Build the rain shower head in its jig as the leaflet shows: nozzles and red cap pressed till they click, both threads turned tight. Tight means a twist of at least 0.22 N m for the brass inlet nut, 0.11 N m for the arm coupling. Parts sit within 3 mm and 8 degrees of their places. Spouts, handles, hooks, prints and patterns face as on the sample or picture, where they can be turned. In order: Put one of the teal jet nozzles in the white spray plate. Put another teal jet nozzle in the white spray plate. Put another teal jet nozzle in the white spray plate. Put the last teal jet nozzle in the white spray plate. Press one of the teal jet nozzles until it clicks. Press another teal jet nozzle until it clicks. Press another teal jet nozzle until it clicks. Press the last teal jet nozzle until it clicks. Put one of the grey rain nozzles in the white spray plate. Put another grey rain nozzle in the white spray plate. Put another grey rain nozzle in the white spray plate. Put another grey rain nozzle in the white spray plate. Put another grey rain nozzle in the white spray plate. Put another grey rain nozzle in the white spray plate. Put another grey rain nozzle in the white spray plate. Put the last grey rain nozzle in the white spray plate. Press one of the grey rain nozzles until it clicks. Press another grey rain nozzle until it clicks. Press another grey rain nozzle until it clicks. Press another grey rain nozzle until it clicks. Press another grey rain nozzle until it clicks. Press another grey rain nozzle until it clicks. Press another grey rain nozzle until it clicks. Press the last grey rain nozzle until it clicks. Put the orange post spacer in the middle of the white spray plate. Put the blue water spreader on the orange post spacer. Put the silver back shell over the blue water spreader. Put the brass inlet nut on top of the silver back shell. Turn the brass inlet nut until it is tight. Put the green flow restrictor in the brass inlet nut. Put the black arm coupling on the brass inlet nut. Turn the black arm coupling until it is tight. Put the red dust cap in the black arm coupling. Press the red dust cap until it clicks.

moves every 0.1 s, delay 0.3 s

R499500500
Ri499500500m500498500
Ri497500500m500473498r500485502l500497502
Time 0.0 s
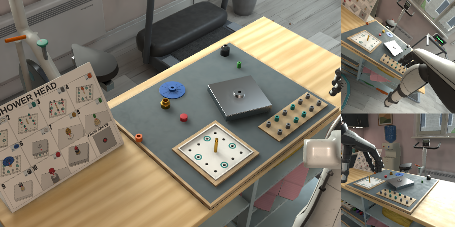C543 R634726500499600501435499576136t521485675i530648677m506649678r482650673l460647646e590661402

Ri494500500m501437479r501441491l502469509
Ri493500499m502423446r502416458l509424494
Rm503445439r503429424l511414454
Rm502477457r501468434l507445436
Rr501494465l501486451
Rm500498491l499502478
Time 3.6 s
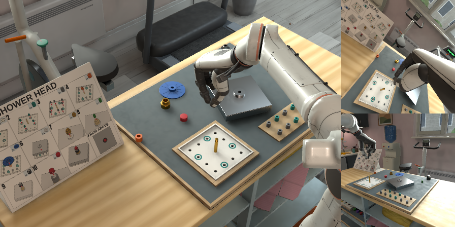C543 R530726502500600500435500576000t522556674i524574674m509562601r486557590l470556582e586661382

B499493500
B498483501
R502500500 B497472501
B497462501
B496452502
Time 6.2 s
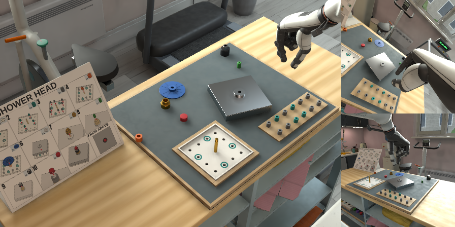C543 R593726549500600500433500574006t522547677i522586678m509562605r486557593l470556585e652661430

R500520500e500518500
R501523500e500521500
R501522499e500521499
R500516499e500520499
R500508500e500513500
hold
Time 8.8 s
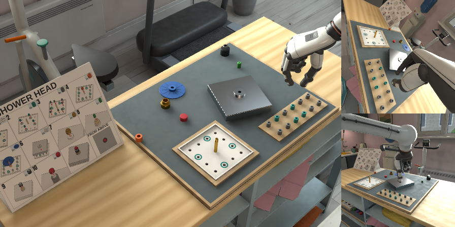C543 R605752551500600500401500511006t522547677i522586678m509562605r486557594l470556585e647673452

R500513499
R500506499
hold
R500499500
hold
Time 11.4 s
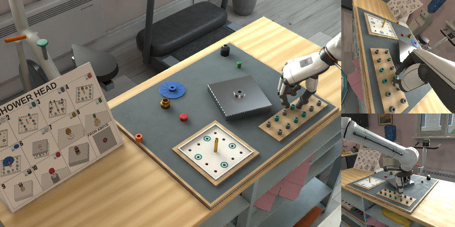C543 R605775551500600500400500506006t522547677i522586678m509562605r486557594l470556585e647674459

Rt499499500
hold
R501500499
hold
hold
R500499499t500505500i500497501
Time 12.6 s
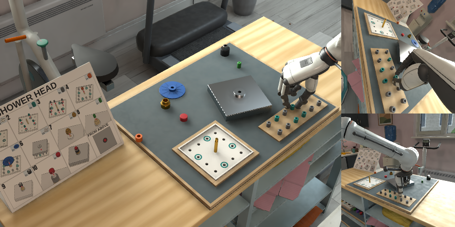C543 R606775551500600500400500506001t521551677i522584679m509562605r486557594l470556585e647674459

Rt501512496r500500496l501501496
Rm500500495r500500496l501501496
Rm500500495r500500496l501501496
Rt502511497r500501496
R500497499m500500496r500501496l500501497
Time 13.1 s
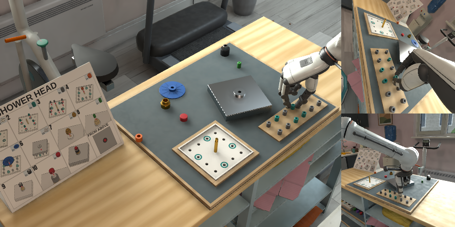C543 R605775551500600500400500506000t521551676i523581678m509562601r486557590l470556581e647674459

R500486499m500500496r499501496l500501497
R499475499
R494478497500499500500m500500496r499501497l500501497
R485488493
R474495488499497500500t503511497i501490497m500501497r500502498l500501498
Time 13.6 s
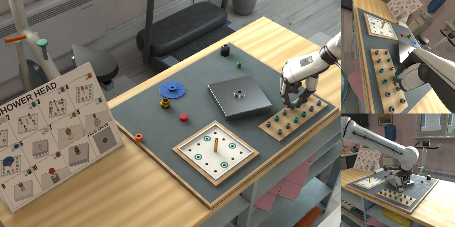C543 R605772551500600500400500506000t520551676i523581678m509562595r486558584l470558576e647674458

R465495483500496500500
R459495480500496500500m500501498r500502499
R455495478500496500500
R452496478500495500500
R452497478500495501500
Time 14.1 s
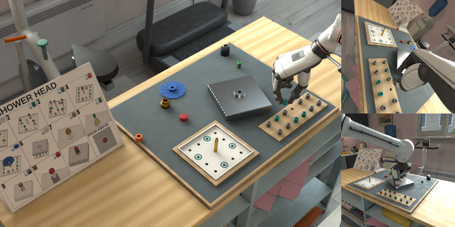C543 R595765546500600500400500502000t521551676i523581678m509563590r486559580l469559572e646673454

R452498478500495502500
R453499477500495502500
R452500477500495501500
R452501478501496501500
R452502478500496502500
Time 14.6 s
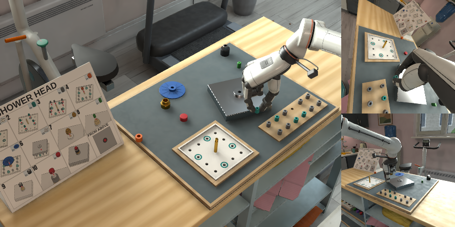C543 R569764534501600500400501493000t521551676i523581678m509564589r486560580l469559572e644673452

R454502479500495502500
R459503481500496502500
R465503483500497502500
R475503488500497502500
R484504493
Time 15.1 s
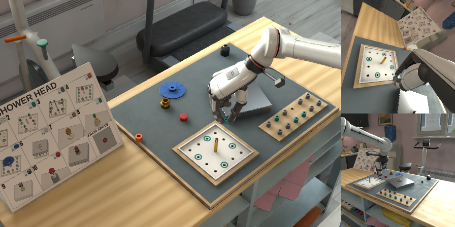C543 R543765522502600500401502484000t521551676i523581678m509564589r486560580l469559572e638674455

R493506496
R499507499
R501506500
R501505500
hold
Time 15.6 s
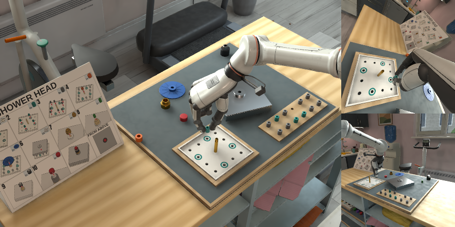C543 R531767515501600500402501479000t521551676i523581678m509564589r486560580l469559572e632675458

hold
Rt503512497
hold
hold
hold
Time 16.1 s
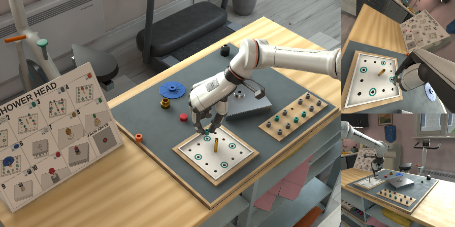C543 R530770515500600500402500480000t521551676i523581678m509564589r486560580l469559572e632675458

R502499500
R502498500
hold
hold
hold
R501506499
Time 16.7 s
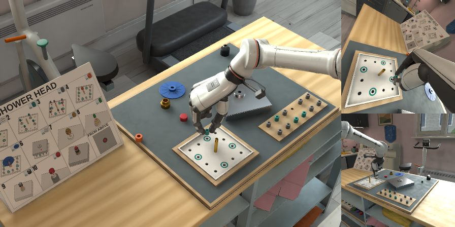C543 R531770515500600500402500480000t521551676i522582678m509564589r486560580l469559572e632675458

R502511499
R502511499
R501507499
R501505499
R501505500
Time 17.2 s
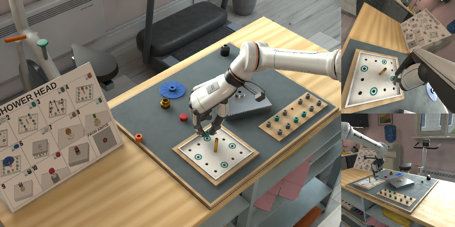C543 R531773515501600500402500480000t521551676i522582678m509564589r486560580l469559572e632675459

hold
hold
Rt502508498i501492498
Rt501503499i501497499
R501500499t500499500i500501500
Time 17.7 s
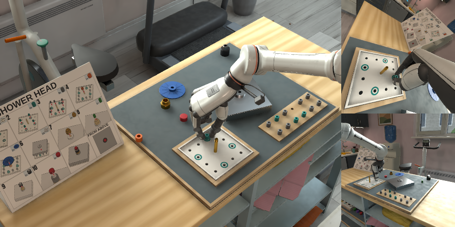C543 R531775515500600500402500480000t521551677i522582678m509564589r486560580l469559572e631676459

Rt500499500
Rt500499500i499502500
Rt500498500i499503500
R501499500t500496500i499504500
R501497500
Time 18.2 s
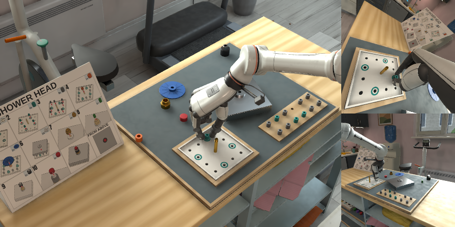C543 R531775515500600500402500480003t521549677i522584678m509564589r486560580l469559572e631676459

R501486500t501499500m500500502r500499501l500499501
R503476500m500499507r500499502l501498505
R509479503t500501500m500499506r500498509l500498504
R517489506500502500500m499499510r500498507l501498508
R529494510500504500500m499500506r500499504l500499505
R540494513500505500500m499501505r500500503l501500504
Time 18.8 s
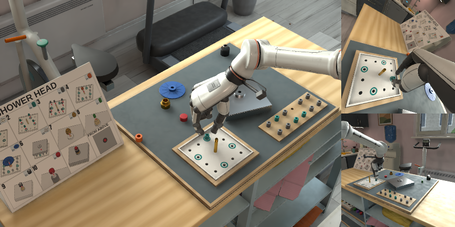C543 R532769515500600500402500480008t522546677i522588679m510563593r486559582l469558575e633675458

R548495517500506500500m500500503r500501504l501500502
R552497518499506499500m500500503r500500503l501500502
R553498518499506499500m500500503r500500503l500500502
R553499519500507499500i501499500m499500503l500500502
R553501519500507498500r499499502l501499502
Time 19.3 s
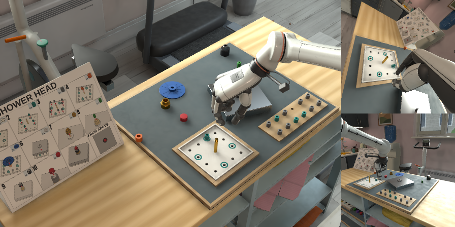C543 R551766523499600500401499488007t521547677i522588679m509562602r486558591l470556582e641673452

R553504518500506498500
R546506516500505498500
R539506513500505498500
R529507510500504498500
R519509507
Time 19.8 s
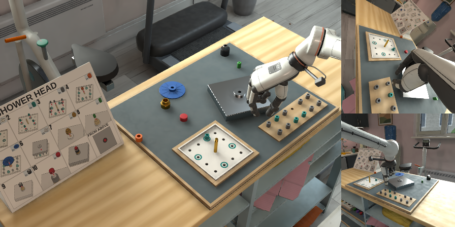C543 R579767533499600500400499500006t521547677i523587679m508562605r485557593l470555585e647672446

R509511504
R503512501500500499500
R500511499
R500508499
R500504500
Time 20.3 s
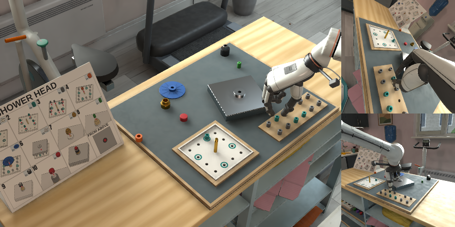C543 R590771537500600500400500505006t521547677i523587679m508562605r485557593l470555585e647672447

hold
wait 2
R501500499t500505500i500494500
R501501499
Rt500505500i501493500
Rt500502499i500497499
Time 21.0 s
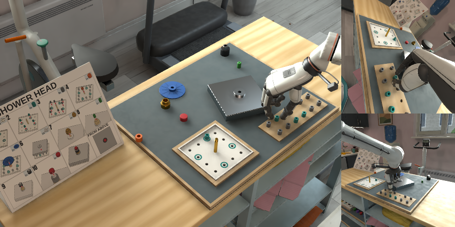C543 R590774537500600500400500505006t521547677i523587679m508562605r485557593l470555585e647673448

Rt501506498i501493497m501500498r501500499l500500498
Rt501510497i501490496m501500495r501500496l501500496
Rt501512496i501489496
Rm500500495r500500496l501501496
Rm500500496r500500496l501501496
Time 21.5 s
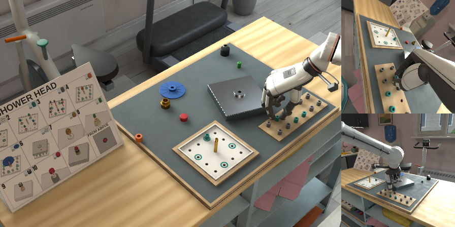C543 R590775537500600500400500505001t521550677i523581679m508562605r486557593l470555584e647673448

Rt502510497m500500496r500500496
Rm500500496r500501496l500501497
R500497500m500500496r499501496l500501497
R500486500m500500496r499501496l500501497
R500474499m500500496r499501496l500501497
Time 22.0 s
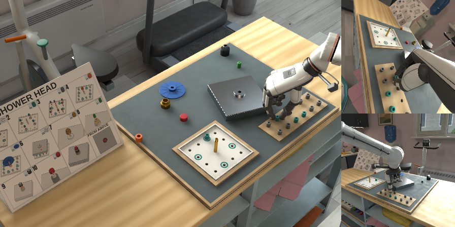C543 R590775537500600500400500505000t521551676i523581678m509563598r487557587l471556578e647673448

R495471495500501500500m500500496
R487473491500503500500m500501496r500502498l500501498
R477477486500504500500
R469480482500504500500
R462485477500505500500r499502499l500501500
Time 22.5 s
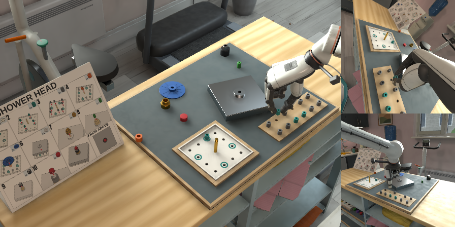C543 R589766536500600500400500506000t521551676i523581678m509563592r486558581l469558574e648672444

R459490475500506500500
R458495474500506501500
R458499474501506501500
R457500474501507501500
R458500474500507502500
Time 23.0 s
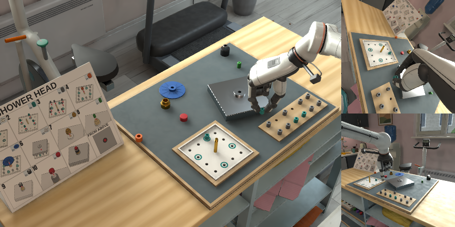C543 R572756526501600500401501515001t521551676i523581678m509564589r485561580l469559572e651673437

R457500473500506502500
R458500474501506501500
R457503474501507501500
R459506475500506502500
R462511477500505502500
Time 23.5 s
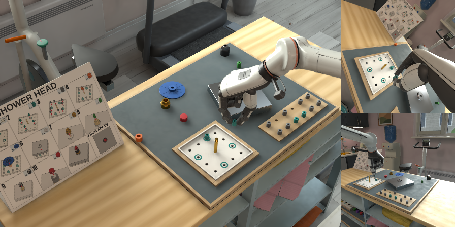C543 R549756511501600500404501527001t521551676i523581678m509564589r485561580l468560572e654673437

R469516482500505502500
R478520487
R487522491500502501500
R494518495
R499512499
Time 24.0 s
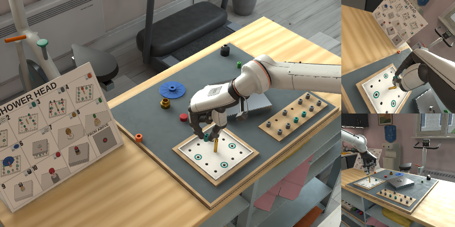C543 R527761498501600500407501537001t521551676i523581678m509564589r485561580l468560572e648672443

R501507501
R501505501
hold
R501500500
hold
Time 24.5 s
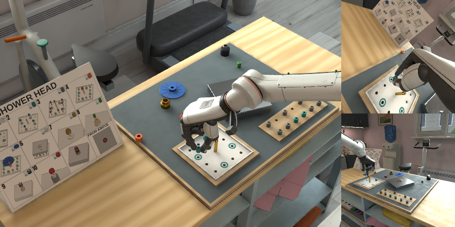C543 R523769496501600500408501539001t521551676i523581678m509564589r485561580l468560572e644672445

hold
R501505499
R501511499
R501511499
R501507500
R501505500
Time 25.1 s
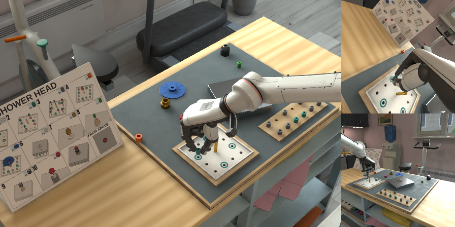C543 R523771495500600500408501539001t521551676i523581678m509564589r485561580l468560572e643672445

R501505500
hold
hold
Rt501505499i501495499
Rt500499500i500499500
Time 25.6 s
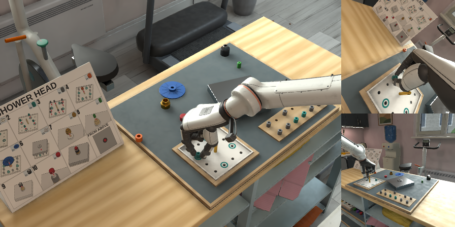C543 R523775495500600500408500539001t521550676i523581678m509564589r485561580l468560572e642673446

Ri500501500
Rt500499500i500502500
R502500500t500498500i499503500
Rt500498500
Ri499502500
R501497500i500503500m500499506r500500504l501497503
R501486500t501500500r500499506l500498504
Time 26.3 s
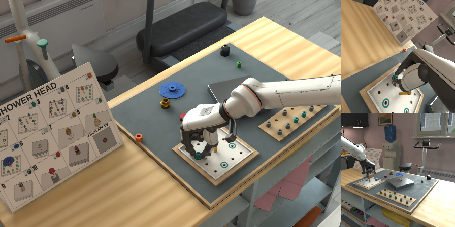C543 R523775495500600500408501539004t521548676i523583678m509564589r485561580l468560572e642673445

R502474501m500498511r501495507l501497508
R508467504500499500500m500500506r500497508l501499505
R515467507500498500500m499501506r500501505
R525474512500497500500m499500503r500501505l501500502
R535482516500496500500m500500503r500500503l501500502
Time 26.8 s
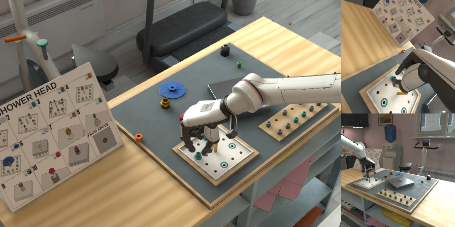C543 R524770495500600500408500539007t521547676i522587678m509562596r486559585l469557577e644672444

R543492519499495500500m500500503l500500502
R546497521499495499500m500500503r500499502l500500503
R547500523500495499500
R548501522500494499500
R549501522500494499500l501499501
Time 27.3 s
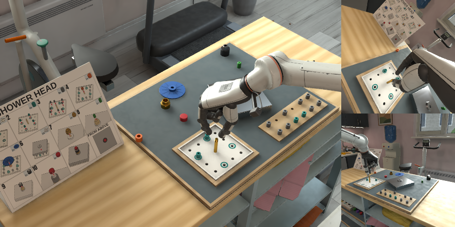C543 R538758502499600500406499533007t521547676i522587678m509562603r486558593l469556582e654673438

R547500522499495498500
R548501523499495498500
R548501523500494498500
R548501522500494498500
R548501522499494498500
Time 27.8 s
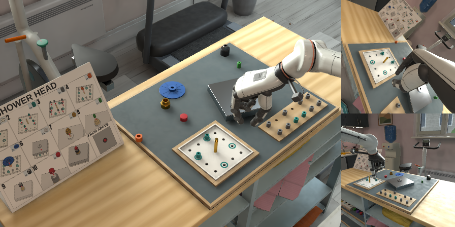C543 R563758515499600500403499523006t521547676i522587678m509562605r486557594l470555585e657674430

R547501522499495498500
R548502523499495498500
R542508520499495498500
R536516517499496498500
R525526512499497498500
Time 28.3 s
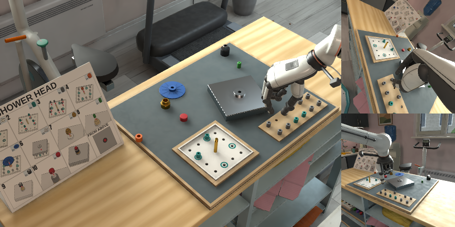C543 R589758527499600501401498513006t521547676i522587678m509562605r486557594l470555585e651673431

R517533507
R509529503500499499500
R503519501
R500512500
R500508500
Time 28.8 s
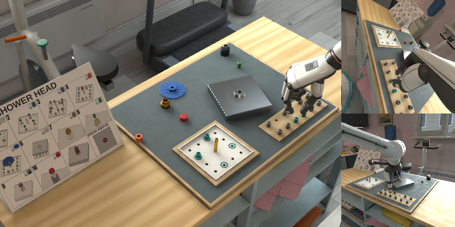C543 R605768535499600500400499506006t521547676i522587678m509562605r486557594l470555585e648672441

hold
hold
hold
R500500499
Rt500502500i500497500
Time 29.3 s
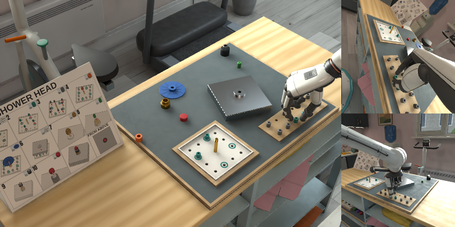C543 R606774536500600500400500506006t521547676i522587678m509562605r486557594l470555585e648672444

Rt500504500i500495500
R499501499t500504500i500495500
Rt500504500i500494500
Rt500501499i500498499
Rt500505499i501494498m500500499r500501498l500501498
Rt501509497i502491496m500500495r500500496l501500496
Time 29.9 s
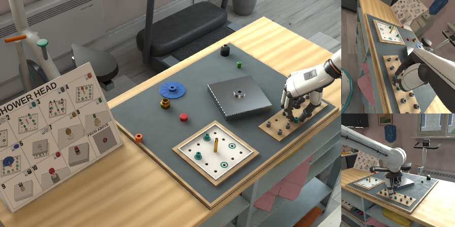C543 R606775535500600500400500506002t521549677i522583679m509562605r486557594l470555585e648672443

Rt501511497i501490497r500500496l501501496
Rt501511497i501490497m500500495r500500496l501501496
Rm500500496r500500496l501501496
Rm500500496r500500496
Rm500500496r500501496l500501497
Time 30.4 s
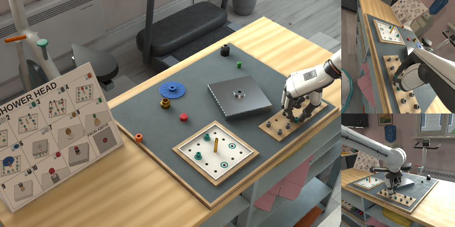C543 R606775535500600500400500506000t521550676i523581678m509562601r486557590l470556581e648672444

R500497500m500500496r500501496l500501497
R500486500m500500496r500501496l500501497
R499475499m500500496r499501496l500501497
R493477496m500500496l500501497
R485487492500502500500
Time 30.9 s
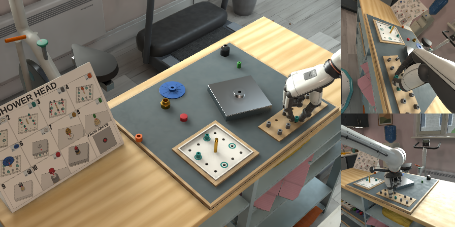C543 R606774535500600500400500506000t521550676i523581678m509563595r486558584l470558576e648672443

R474493487500504500500m500501497r500502498l500501499
R465494482500505500500
R457494479500505500500
R453495477500506500500t502510497r499502499
R452497476501506501500
